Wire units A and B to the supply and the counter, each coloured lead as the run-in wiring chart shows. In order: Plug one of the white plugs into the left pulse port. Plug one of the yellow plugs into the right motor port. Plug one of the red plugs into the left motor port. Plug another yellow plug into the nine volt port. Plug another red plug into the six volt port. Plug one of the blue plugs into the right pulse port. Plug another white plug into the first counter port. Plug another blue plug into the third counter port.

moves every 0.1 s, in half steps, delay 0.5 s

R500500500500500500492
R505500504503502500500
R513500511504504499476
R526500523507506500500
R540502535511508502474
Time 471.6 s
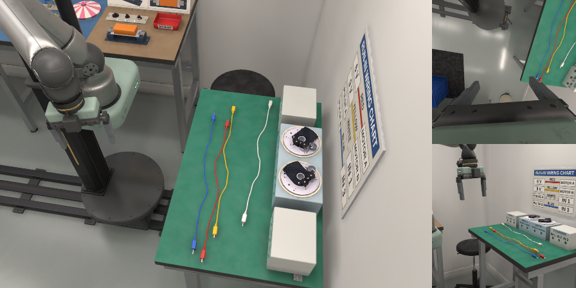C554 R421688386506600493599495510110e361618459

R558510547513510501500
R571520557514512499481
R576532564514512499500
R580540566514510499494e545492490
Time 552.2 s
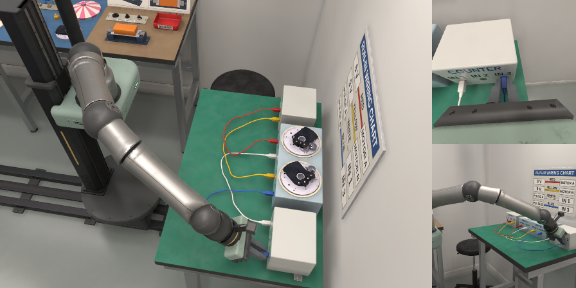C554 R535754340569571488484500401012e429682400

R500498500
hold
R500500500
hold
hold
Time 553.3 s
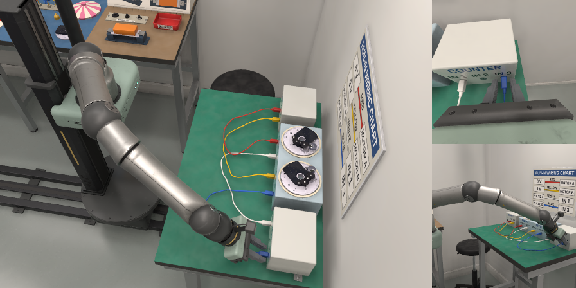C554 R535754340570571488484500401027e428682400

R432442512
R434458511
R443474509
R460490506
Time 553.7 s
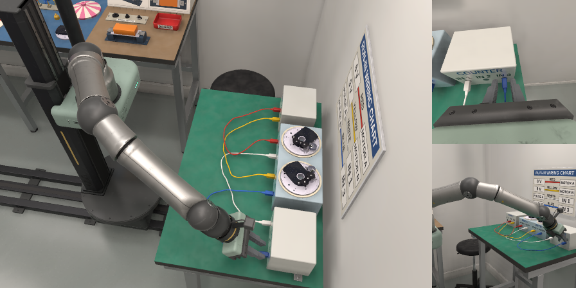C554 R533747340570571488484500401027e425676400

R476498505
R490502503
hold
hold
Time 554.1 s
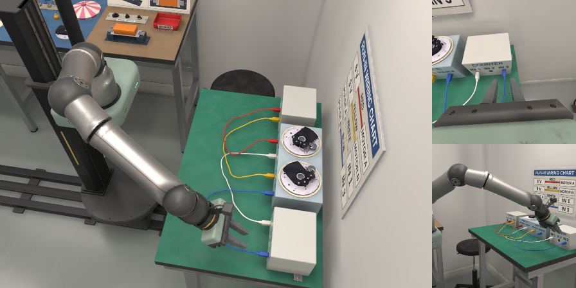C554 R519734342570571488484499401027e412662402

hold
hold
hold
hold
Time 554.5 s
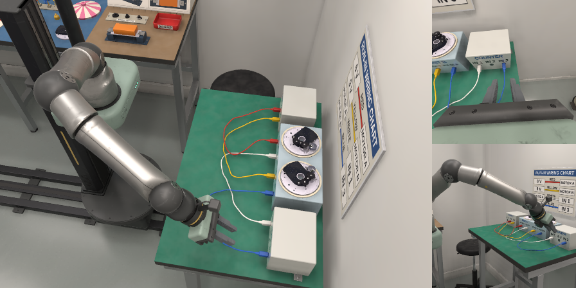C554 R513733344570571488484500401027e406659403

hold
hold
hold
hold
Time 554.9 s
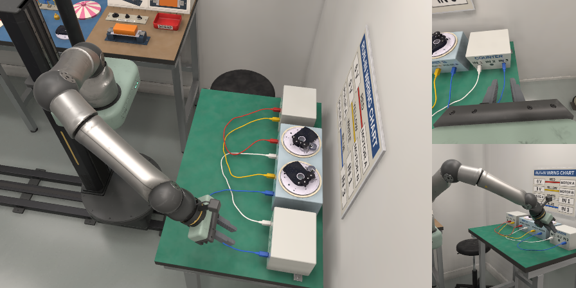C554 R513733344570571488484500401027e406659403

hold
hold
hold
hold
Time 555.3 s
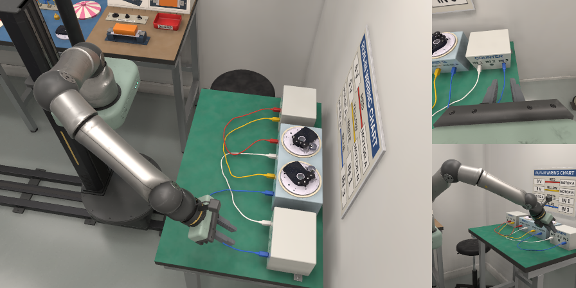C554 R513733344570571488484500401027e406659403

done
